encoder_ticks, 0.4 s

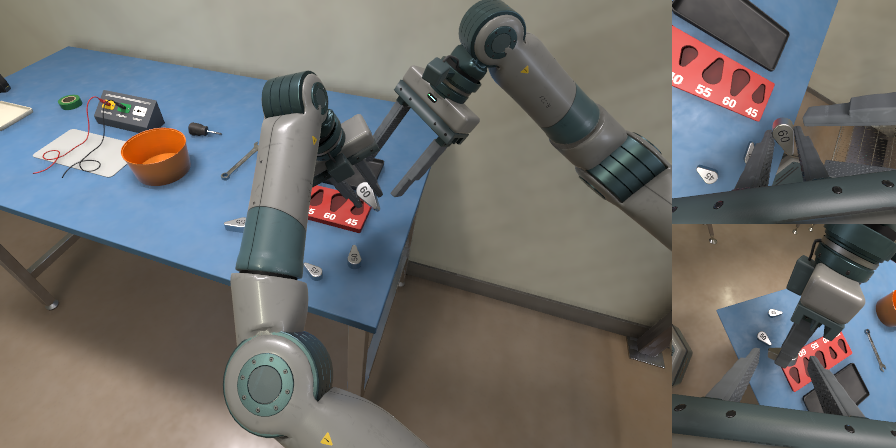R joints 98 2 -50 64 -98 100 -35, 703 106 187, 19 46 -86, 97 7 25, 76. L joints 99 27 -64 65 -74 99 30, 720 130 132, 2 -49 -87, -28 -84 46, 32. Torso joints 459. Camera 283 438 618, 60 -33 -73, -50 -87 -2
3162,2070,1484,2781,927,3183,1649,76,3170,2359,1314,2791,1208,3176,2384,32,459

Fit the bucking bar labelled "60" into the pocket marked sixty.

3161,2070,1483,2782,927,3182,1650,76,3170,2359,1316,2788,1215,3173,2414,0,459
